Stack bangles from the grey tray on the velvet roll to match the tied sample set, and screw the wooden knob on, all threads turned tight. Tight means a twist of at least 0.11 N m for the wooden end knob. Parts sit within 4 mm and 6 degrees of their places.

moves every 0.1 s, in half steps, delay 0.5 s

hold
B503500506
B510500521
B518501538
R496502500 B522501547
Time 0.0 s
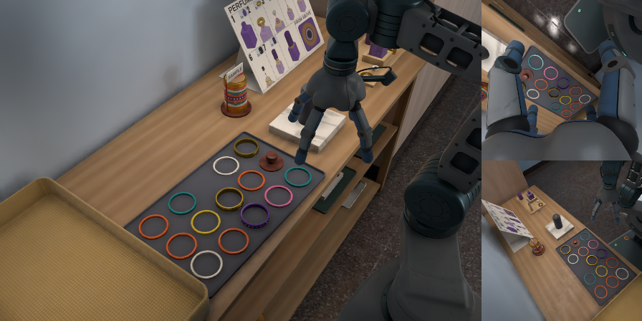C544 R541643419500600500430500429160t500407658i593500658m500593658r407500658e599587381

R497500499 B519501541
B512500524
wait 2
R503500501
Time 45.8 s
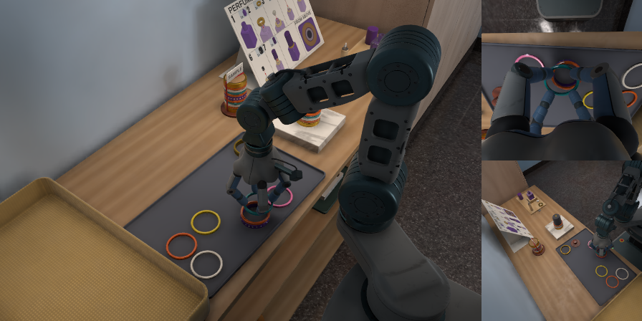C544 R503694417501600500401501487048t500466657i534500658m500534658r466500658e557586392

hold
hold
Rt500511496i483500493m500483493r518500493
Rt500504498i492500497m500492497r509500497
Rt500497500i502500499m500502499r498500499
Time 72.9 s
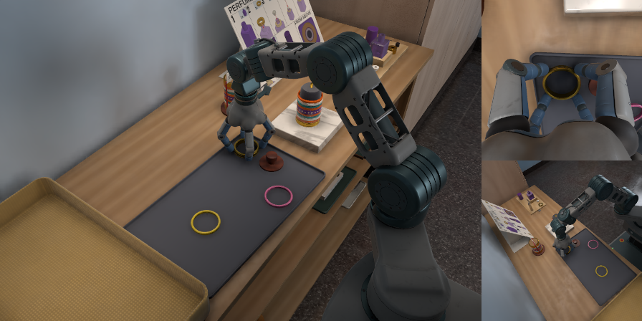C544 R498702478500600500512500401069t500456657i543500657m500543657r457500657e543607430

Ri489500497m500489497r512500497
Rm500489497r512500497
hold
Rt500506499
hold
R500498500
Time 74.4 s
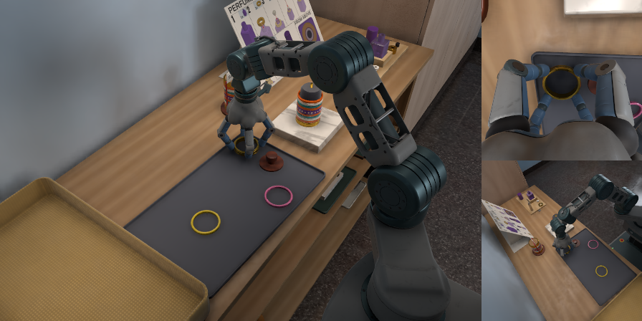C544 R499699479500600500512500401065t500457657i542500657m500542657r458500657e544606429

R562422535
R571430538500502500500
R578440541500502500500e540502515
R582446545500504500500
R585456546
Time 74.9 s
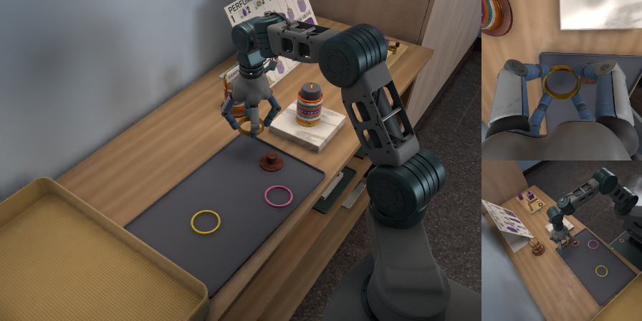C544 R505679482500600500511500401065t500457657i542500657m500542657r458500657e550600426

R585466546
R581478543499502498500
R572488540
R552498531500502500500
R536506520500502500500e515506521
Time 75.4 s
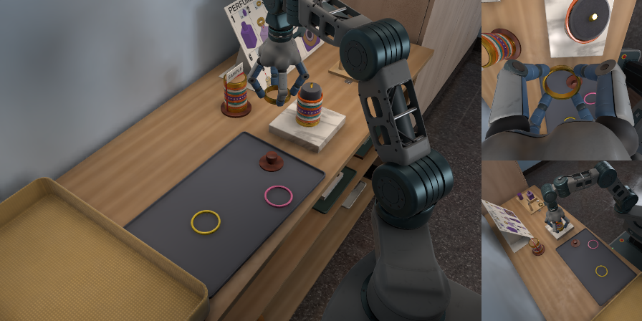C544 R524662492499600501509501400065t500457657i542500657m500542657r458500657e560600429

R522510512i490500498m499488497e514508519
R510512505e516510514
R504508500m499488497
Rm499488497
Rm499488497
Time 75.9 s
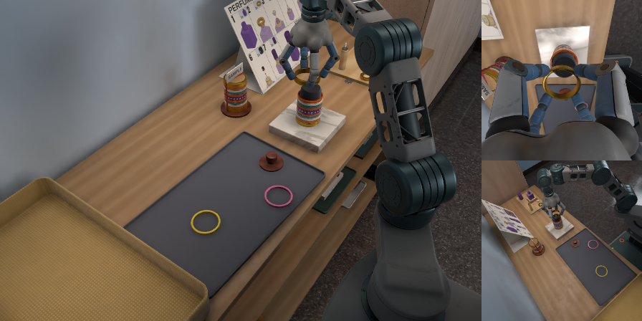C544 R543659502500600500507500400065t500457657i542500657m500542657r458500657e567602435

Rm499488497
R500500500m499488497
R500502500m499488497
R500510500m499488497
R500520500m499488497
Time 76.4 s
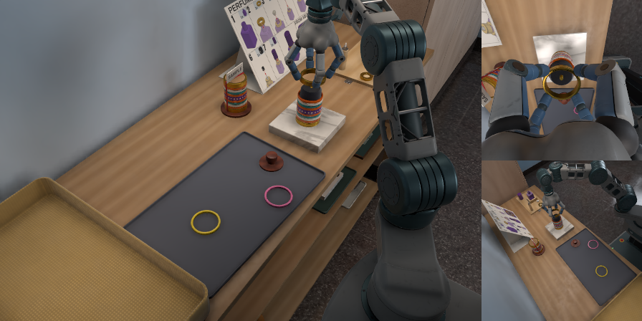C544 R545660503500600500507500400065t500457657i542500657m500542657r458500657e569604437

R501534502m498488497
R500542500m498488497
R501540497m498488497
R501532497m498488497
R500522500m498488497
